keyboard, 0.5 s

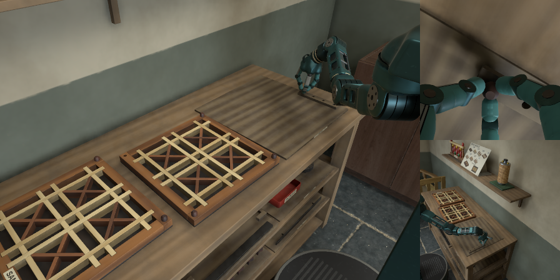R 423 703 1323, -8 99 9, 70 12 -71, 15, tips 0 -15 153, 14 8 153, -14 8 153. Base. Camera 745, 0 60 80, 100 0 0

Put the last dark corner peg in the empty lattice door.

> r29 x15 thumb 0 10 -5 index -13 -7 -8 middle 12 -7 -8
